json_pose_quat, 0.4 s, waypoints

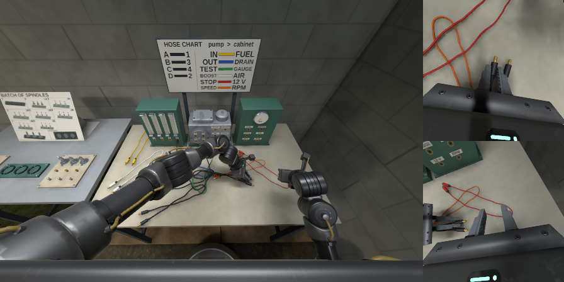R 453 -342 141, 62 -18 -76, -18 -98 8, 33. L 493 -195 20, -13 -56 -82, -98 22 1, 13. Base. Head 0 48. Camera 129 -1 718, 67 0 -74, 0 -100 0
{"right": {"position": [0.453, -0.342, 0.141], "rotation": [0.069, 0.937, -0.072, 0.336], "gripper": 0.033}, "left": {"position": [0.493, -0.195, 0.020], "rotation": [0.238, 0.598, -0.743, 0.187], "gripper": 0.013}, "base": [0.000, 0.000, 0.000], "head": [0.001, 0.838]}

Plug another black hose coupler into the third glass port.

{"right": {"position": [0.453, -0.341, 0.141]}, "left": {"position": [0.495, -0.188, 0.051], "rotation": [0.240, 0.593, -0.746, 0.183], "gripper": 0.000}, "base": [0.000, 0.000, -0.001]}
